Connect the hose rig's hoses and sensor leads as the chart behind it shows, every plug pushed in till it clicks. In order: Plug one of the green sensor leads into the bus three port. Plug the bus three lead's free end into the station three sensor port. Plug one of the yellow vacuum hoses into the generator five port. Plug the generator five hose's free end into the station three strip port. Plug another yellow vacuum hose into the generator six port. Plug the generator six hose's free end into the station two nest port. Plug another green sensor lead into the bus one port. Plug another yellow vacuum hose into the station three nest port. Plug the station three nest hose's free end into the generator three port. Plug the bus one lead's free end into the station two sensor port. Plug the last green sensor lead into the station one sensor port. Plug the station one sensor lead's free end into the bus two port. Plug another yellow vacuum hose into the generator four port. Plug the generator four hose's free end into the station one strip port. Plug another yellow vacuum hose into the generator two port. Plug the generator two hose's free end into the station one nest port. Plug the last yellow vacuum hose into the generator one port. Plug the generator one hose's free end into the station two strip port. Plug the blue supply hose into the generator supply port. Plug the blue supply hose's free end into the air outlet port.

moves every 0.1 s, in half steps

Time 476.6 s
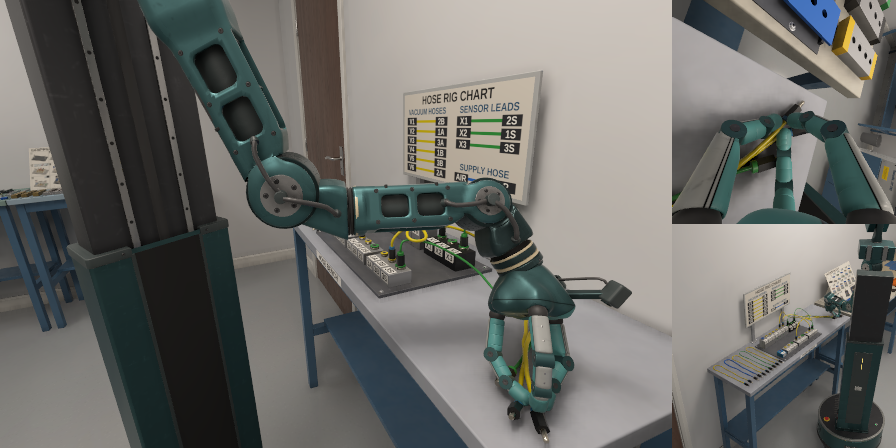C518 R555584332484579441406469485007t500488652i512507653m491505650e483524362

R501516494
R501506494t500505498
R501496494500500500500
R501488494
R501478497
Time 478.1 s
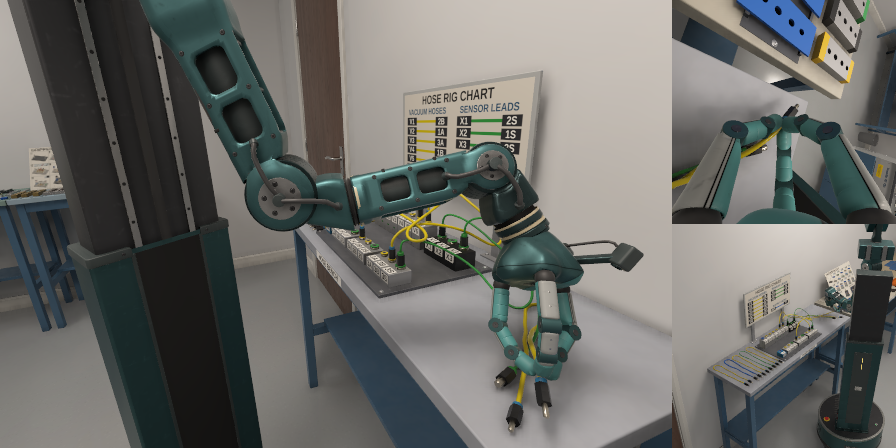C518 R555573331484579441406469485001t500489653i505503650m491505650e482524362

hold
hold
R507476522
R512450546
R516434560t500508496i495497497m506496497
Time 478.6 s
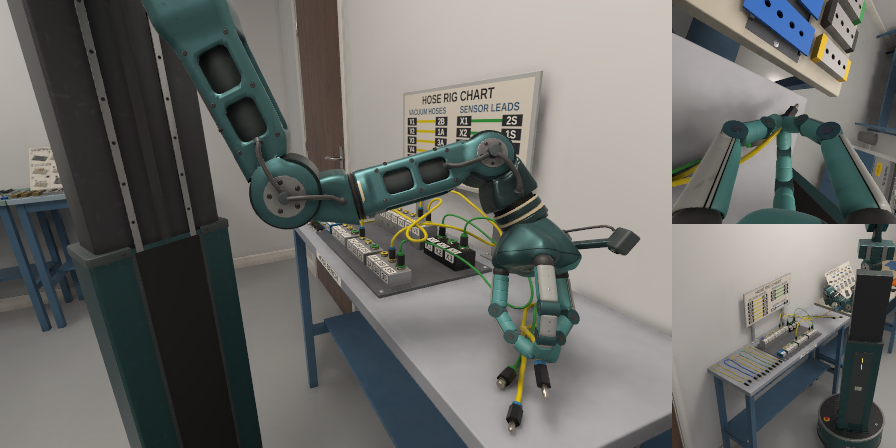C518 R556568336484579441406469485001t500489653i505503650m491505650e484524363

R516432563504498502500
R516432560511494503500t500509495i493496496m508495496
R517434558518490503500t500511494i492495495m510494494
R515434559521486503500t500512493i491495494m511493493
R514430560525484503500t500514493i490494493m513492492
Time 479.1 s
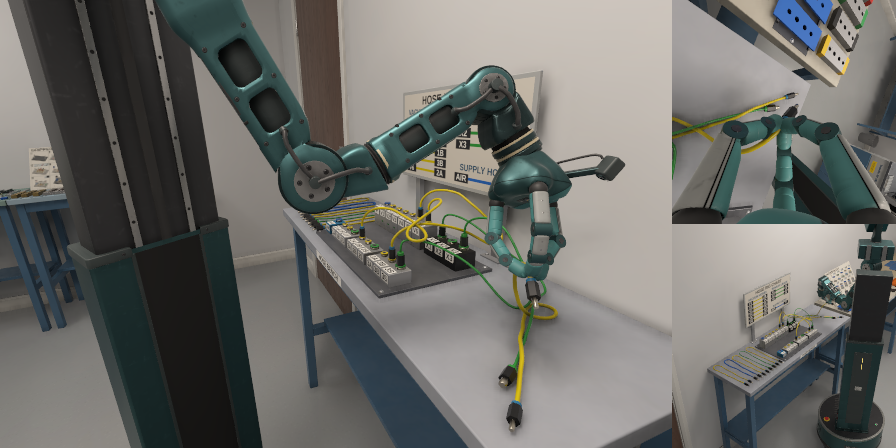C518 R560552351486584447408470476000t500490652i503502649m492505650e492520367

R511432564529482505500t500515492i488493492m515491491
R507436568529480505500
R497448570531480504500
R485460571531480504500
R473476571532482506500
